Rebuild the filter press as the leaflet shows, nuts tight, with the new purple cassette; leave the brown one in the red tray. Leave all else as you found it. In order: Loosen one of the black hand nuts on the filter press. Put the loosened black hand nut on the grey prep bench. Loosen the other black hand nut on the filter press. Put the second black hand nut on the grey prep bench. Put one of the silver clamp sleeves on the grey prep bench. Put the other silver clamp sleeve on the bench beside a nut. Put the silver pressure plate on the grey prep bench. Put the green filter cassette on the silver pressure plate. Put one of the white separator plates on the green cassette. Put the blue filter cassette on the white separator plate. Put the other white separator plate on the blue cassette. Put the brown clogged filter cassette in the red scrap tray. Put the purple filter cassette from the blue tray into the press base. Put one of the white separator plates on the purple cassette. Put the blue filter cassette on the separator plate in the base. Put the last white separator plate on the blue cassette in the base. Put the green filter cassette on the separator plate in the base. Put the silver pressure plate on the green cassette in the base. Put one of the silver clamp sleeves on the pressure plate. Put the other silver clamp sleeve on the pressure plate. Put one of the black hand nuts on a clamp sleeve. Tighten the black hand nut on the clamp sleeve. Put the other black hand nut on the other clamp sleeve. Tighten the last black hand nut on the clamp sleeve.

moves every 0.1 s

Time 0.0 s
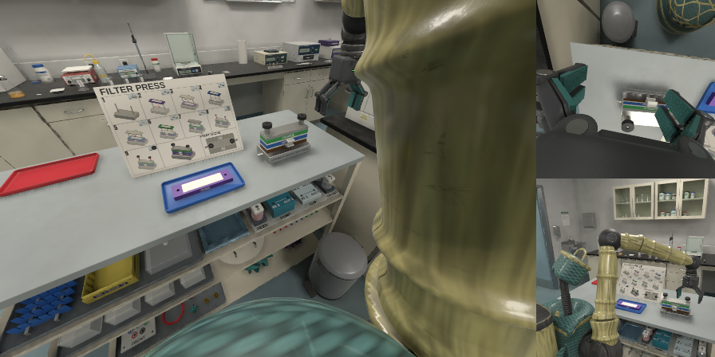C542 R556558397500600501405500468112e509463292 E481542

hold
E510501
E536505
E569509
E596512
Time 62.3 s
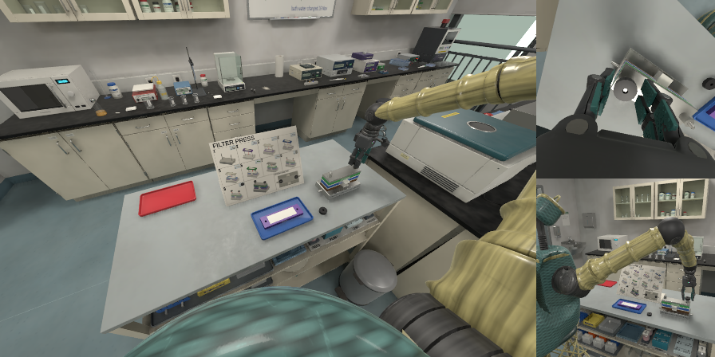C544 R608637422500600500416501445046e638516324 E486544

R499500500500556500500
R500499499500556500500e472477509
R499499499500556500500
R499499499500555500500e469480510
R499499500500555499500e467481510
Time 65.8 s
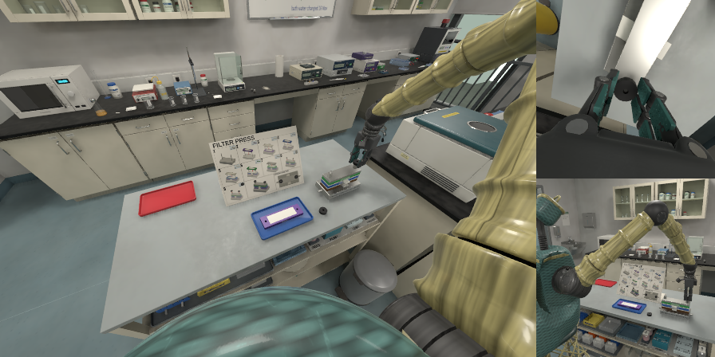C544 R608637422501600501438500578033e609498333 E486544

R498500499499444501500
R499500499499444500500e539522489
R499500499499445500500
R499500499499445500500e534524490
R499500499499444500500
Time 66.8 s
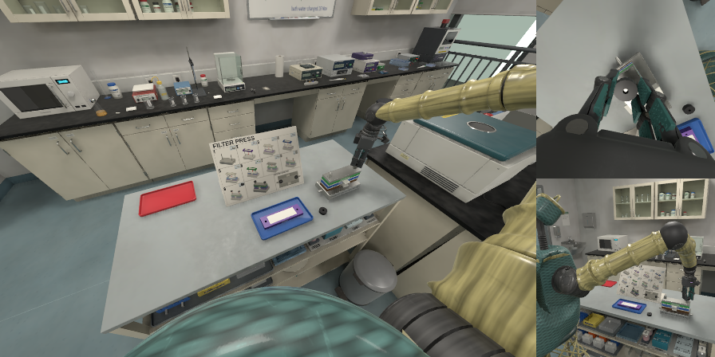C544 R608637422501600501462501407033e642521323 E486544

R499500500499446500500
R499500500499446500500e516522496
R499500500499446500500
R499499500498447500500e511518498
R499499500498447500500
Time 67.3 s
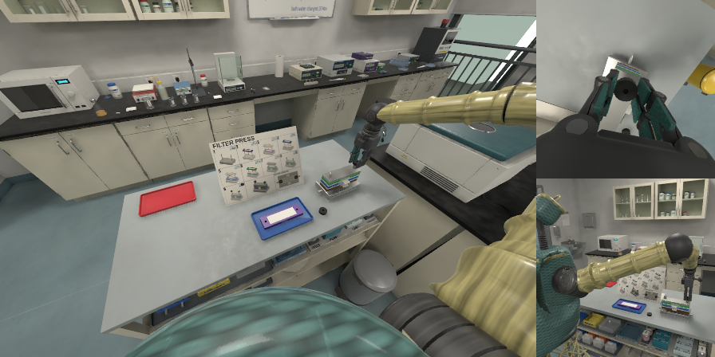C544 R608637422500600501558501418033e651532320 E486544

R499499500499447500500
R499499500499462500500
hold
R499500500500497499500
hold
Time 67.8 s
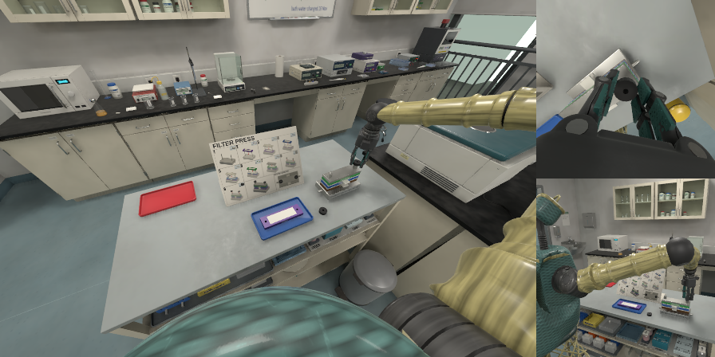C544 R608637422500600500587500451033e653536319 E486544

hold
R499500500500522499513e497496501
R499500500500544499500
R499500500500553499500e491486503
R499499499500554499500
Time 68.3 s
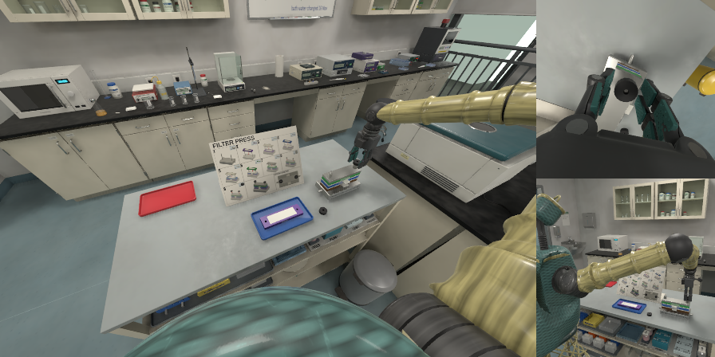C544 R608637422500600500543500410046e651532320 E486544

R499499499500553500500
R499498499500553500500e488483503
R499499500500554500500
R500500500500555499500e484481506
R500499500500556499500
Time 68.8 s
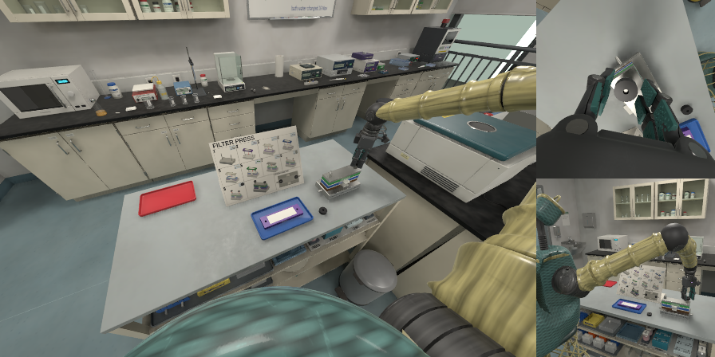C544 R608637422500600500446500416046e643522323 E486544

R499499499501556500500e480478506
R499498499501556500500
R499498499500556500500e476478508
R499499500500556500500
R499500500500556500500e471479510
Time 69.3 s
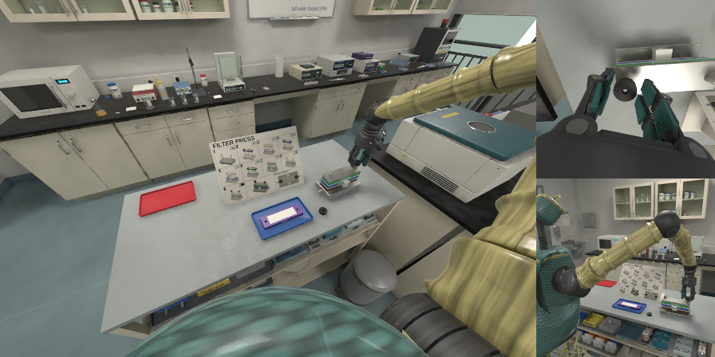C544 R608637422500600501400500505046e631510327 E486544

R499499499500556499500
R499499499500555499500e466480511
R499499500500555500500
R500499500500556500500
R500499500500556500500e462484512
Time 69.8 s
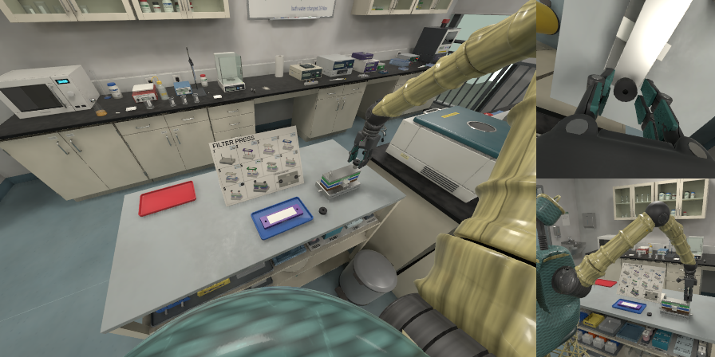C544 R608637422500600500454500589046e612499333 E486544

R499499499500555500500
R499499499500555500500e462489512
R499499499500556499500
R499500500500556499500e460493513
R499499500500555500500
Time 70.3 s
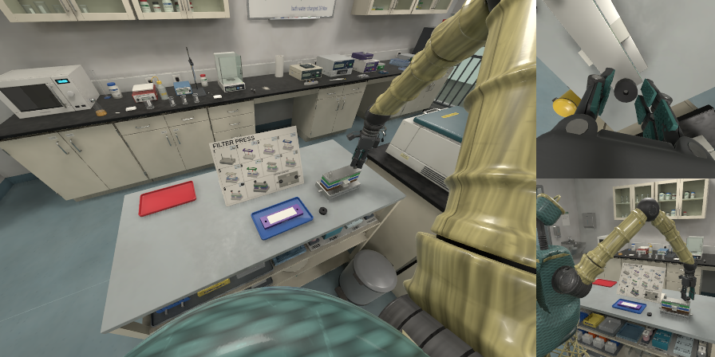C544 R608637422500600500553500585046e591494340 E486544

R500500499500555500500
R500499500500555499500e459500512
R499499500500539499500
R499499500500517500500
hold
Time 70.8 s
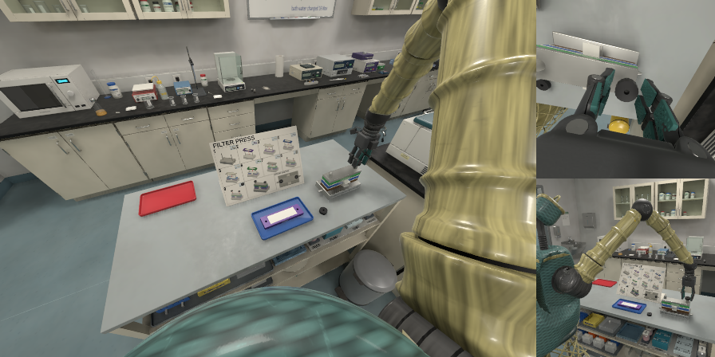C544 R608637422500600500594500533046e576494345 E486544

hold
hold
hold
hold
R499499499
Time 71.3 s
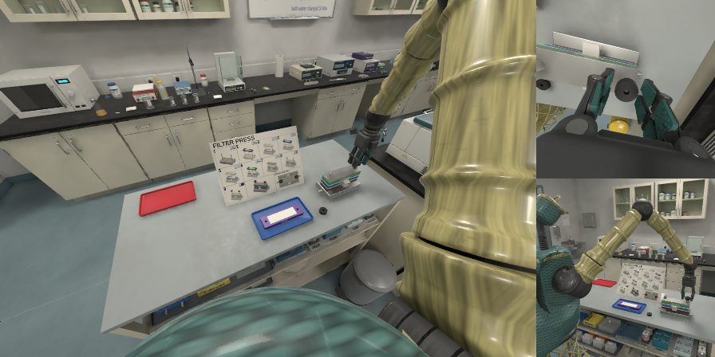C544 R608637422500600500594500533046e575494345 E486544

hold
hold
R499499499500477500460
R500499499500453500460
R501500499500445500460e541500487
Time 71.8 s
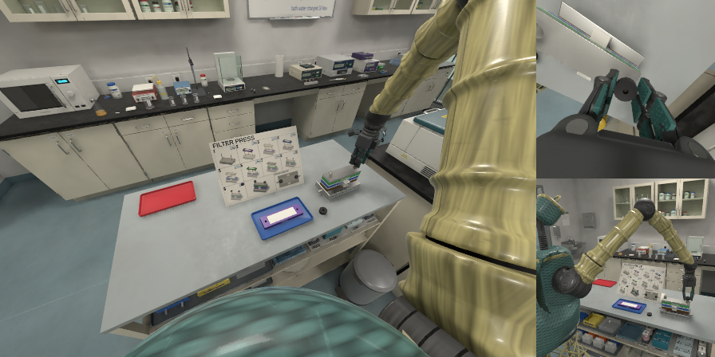C544 R608637422501600500571499570033e581493343 E486544

R498500499500444501500
R498500499500444501500
R498500499500444501500
R498500499499443501500e545511486
R498500499499443501500
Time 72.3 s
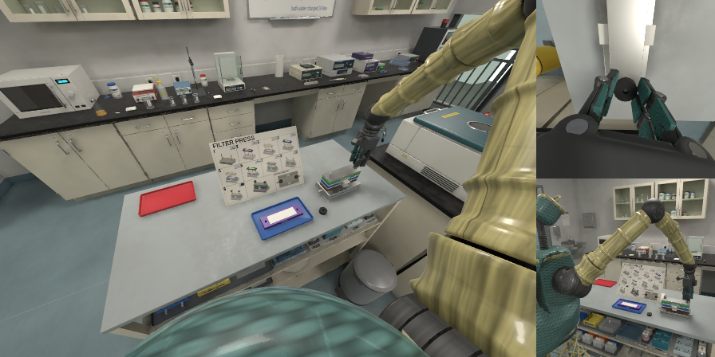C544 R608637422501600501475499597033e602496336 E486544

R498500499499444501500e545517487
R498500499499444501500
R498500499498444501500
R498500499498444501500e539523489
R498500499499444500500
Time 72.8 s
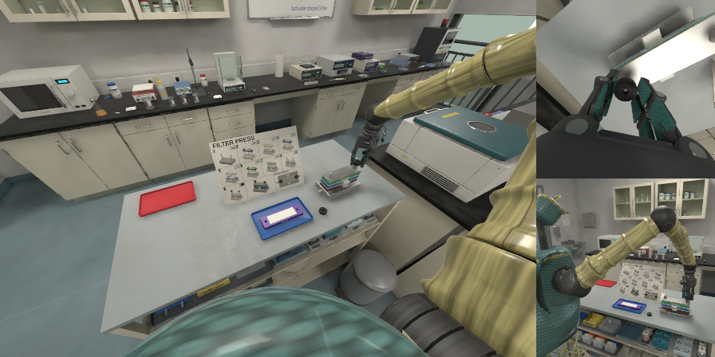C544 R608637422501600501404500528033e623505328 E486544

R498499499499444500500e534525490
R498500499499444500500
R498500499499443500500
R498499499499443500500e526526493
R498499499499444500500
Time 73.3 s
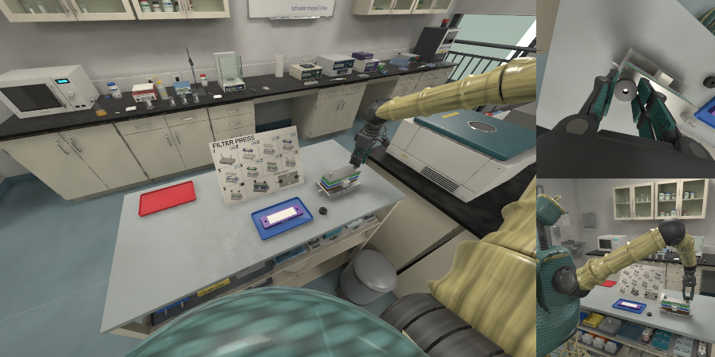C544 R608637422501600501428501431033e639517323 E486544

R498499499499444501500
R498499499499444501500e520524495
R498499499499445501500
R498499499499446501500e515522496
R498499499499447501500
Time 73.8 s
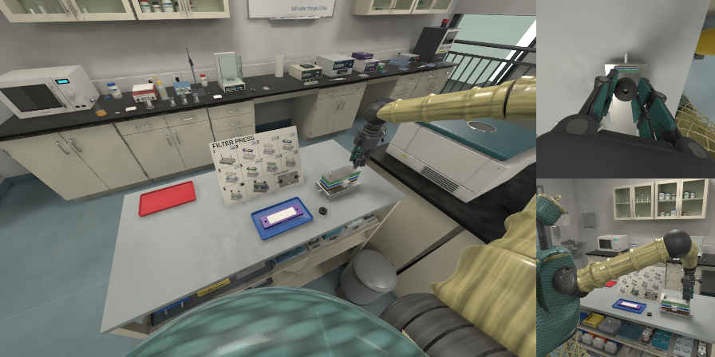C544 R608637422501600501522501402033e648528320 E486544

R498499499499447500500e511519498
R498499499498447500500
R498499499498447500500
R498499499499462500500e505510500
R498499499499484500500
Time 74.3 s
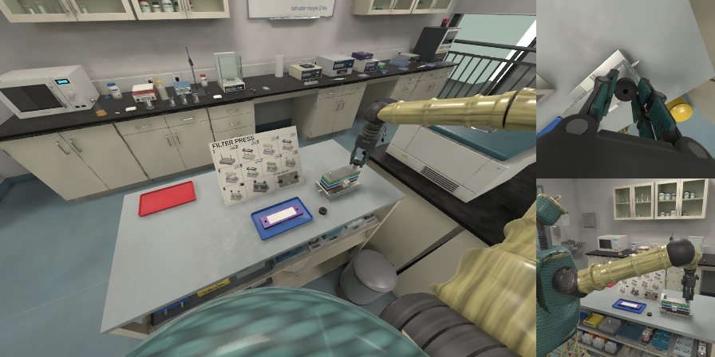C544 R608637422500600501587501450033e653536318 E486544

hold
hold
R498499499499522500513
R498499499499544500500e492489504
R498499500500553499500
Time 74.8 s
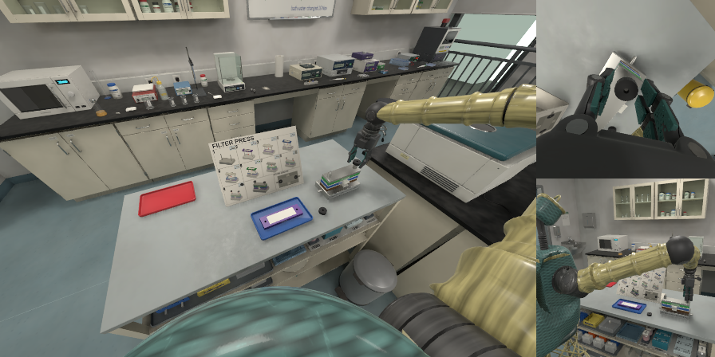C544 R607637422500600500560500420046e651534319 E486544

R499500499500554499500e490486504
R499499500500553500500
R501500499500553500500e489485504
R501500500500554500500
R499500500500555500500e485481505
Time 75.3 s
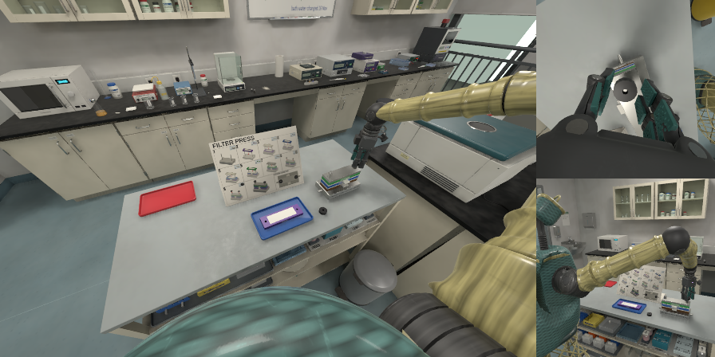C544 R608637422500600500465500407046e645525322 E486544

R498498500500556500500
R498498499500556499500e481478505
R499498499500556499500
R500499499500556500500
R500499500501556500500e475478508
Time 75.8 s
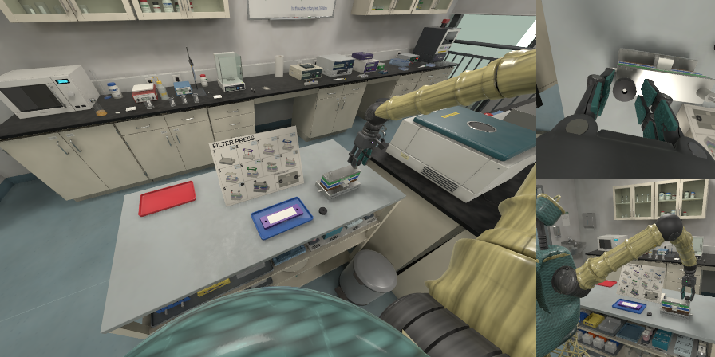C544 R608637422500600500401500484046e634513325 E486544

R499499500500556499500
R499499499500556500500e469479510
R499499500500555500500
R499499499500555500500e466481510
R499499500500556499500
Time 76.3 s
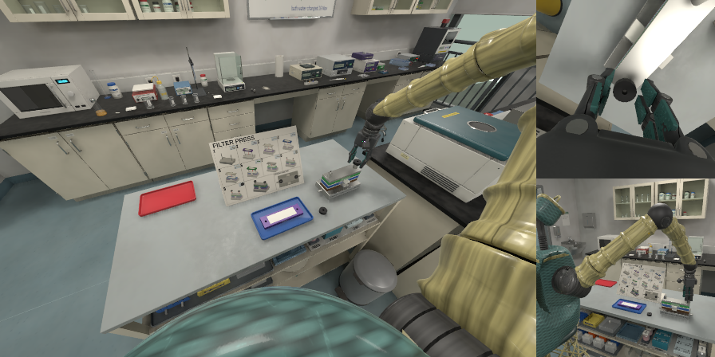C544 R608637422500600500436500577046e618502331 E486544

R499500499500556499500e463484512
R499499500500556500500
R500499499500555500500
R500499500500555499500e460490513
R499500500500556499500
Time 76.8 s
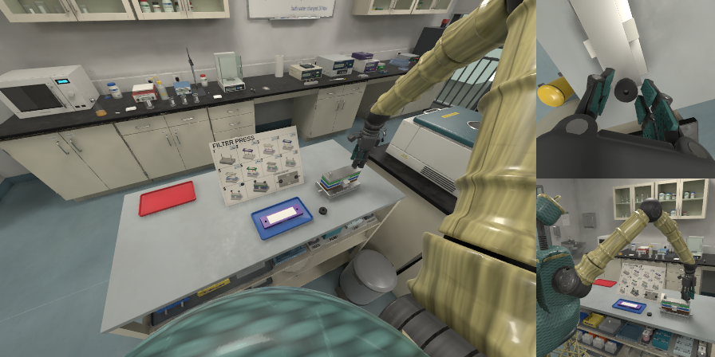C544 R608637422500600500535500594046e597495338 E486544

R499499500501556500500
R499499499500555500500e460496512
R500499499500555499500
R500500500500539499500
R499500500500516500500
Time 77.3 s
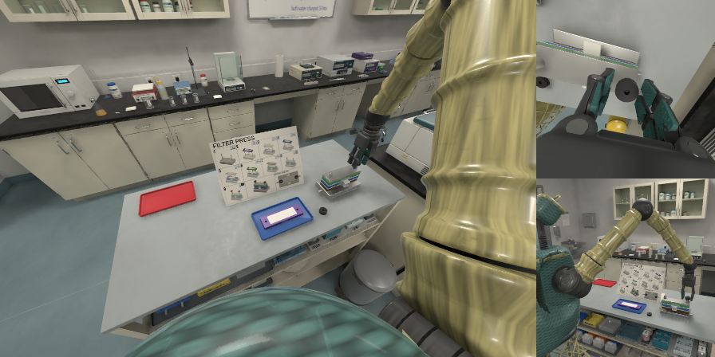C544 R608637422500600500594500534046e577493344 E486544

R500499499500503500500
Re503500498
R499500500
hold
hold
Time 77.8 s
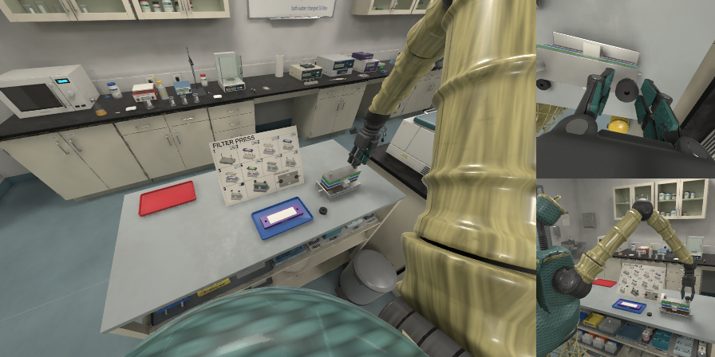C544 R608637422500600500594500534046e577493344 E486544

hold
hold
R501500499
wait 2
R500499500
hold
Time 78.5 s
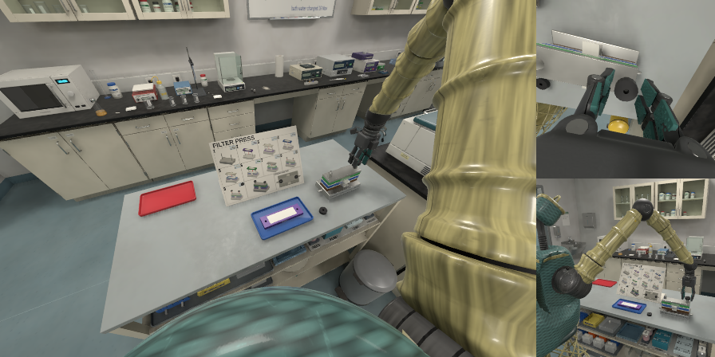C544 R608637422500600500594500534046e577493344 E486544

R500499500500493500460
R500500499500473500460
R500499499500453500460
R499499499500445501490e542501487
R499499499500444501490
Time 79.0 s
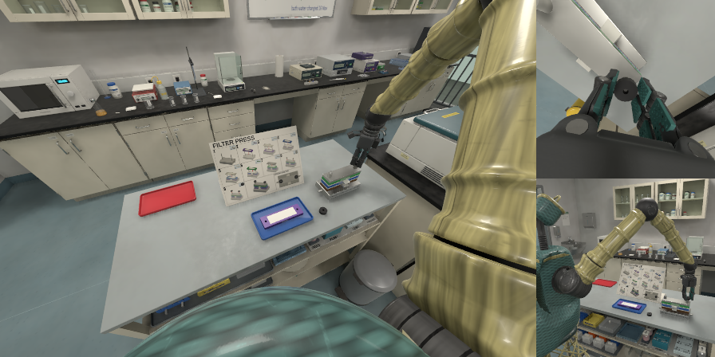C544 R608637422501600500552499586033e588493340 E486544

R499499499500444501490e545507486
R499499499499444501500
R499499499499444501500e544512486
R499499499499444501500
R499499499499444501500e543517487
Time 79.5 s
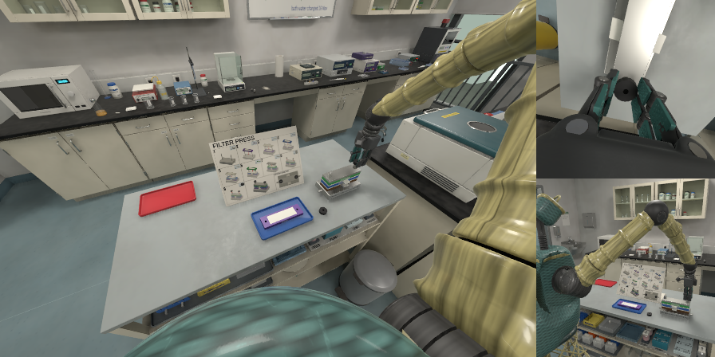C544 R608637422501600501451500587033e610498333 E486544

R499499499499445501500
R499499499499445500500e539522488
R499499499499444500500
R499499499499444500500
R499499499499444500500e531524492
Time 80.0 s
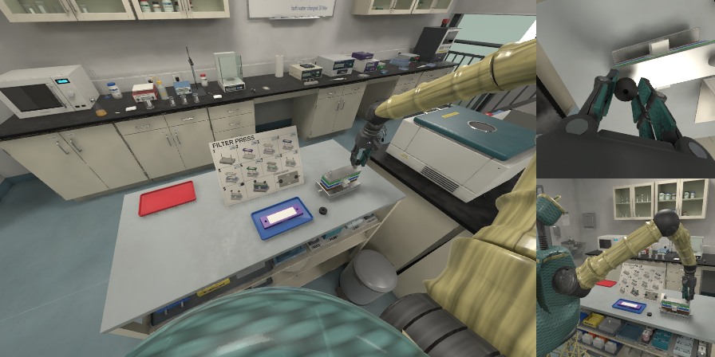C544 R608637422500600501400500502033e629508326 E486544

R499499499499444500500
R500499499499444500500e526525493
R500499499499444500500
R500499499499444500500e521524494
R500499499500445500500
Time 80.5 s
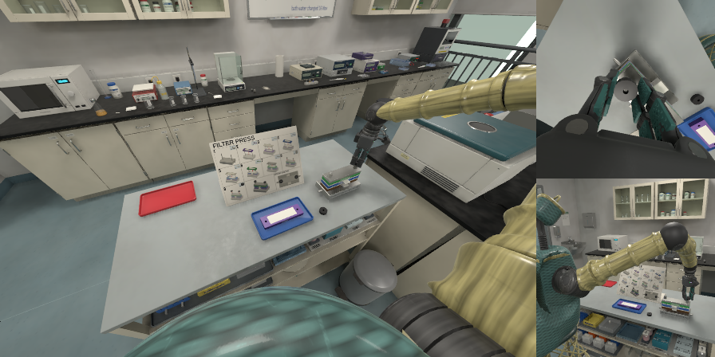C544 R608637422500600500448500415033e643521322 E486544

R500499499500445500500e517521495
R500499499500445500500
R500499499500446500500e513519496
R500499499499447500500
R500499499499447500500e510517497
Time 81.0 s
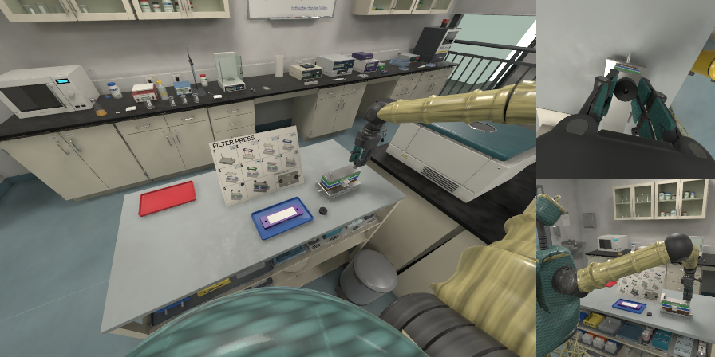C544 R608637422500600501544500410033e651531320 E486544

R500499499500447500500
R500499499499449500500
R500499499499467499500
R500499499500487500500
Re502504500
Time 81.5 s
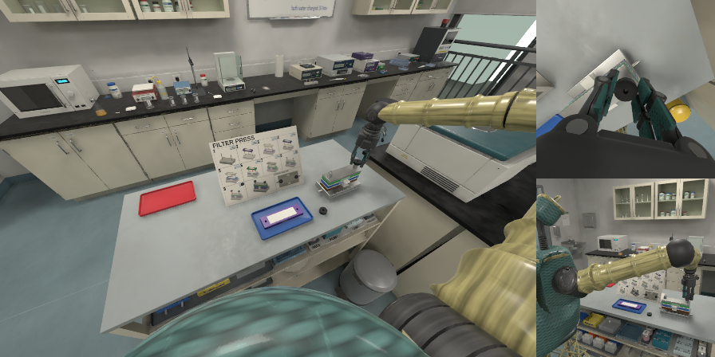C544 R608637422500600501587501451033e654536318 E486544

hold
hold
R500499499500522499513
R500499499500544499500
R500499499500553500500e491486504
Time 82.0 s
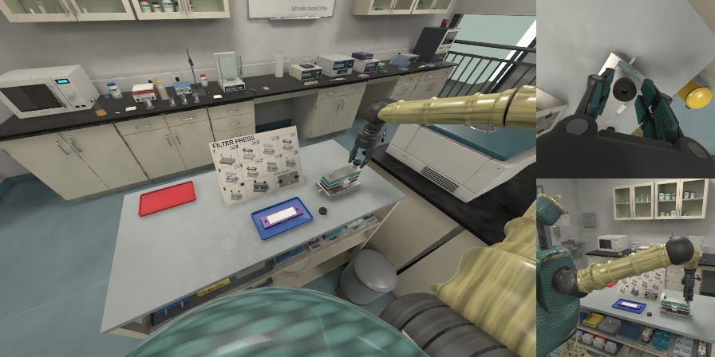C544 R608637422500600501561500421046e652534319 E486544

R499499500500553500500
R499499500500553500500e490485504
R499499500500552500500
R499499499500552500500e488484504
R499499499500552499500
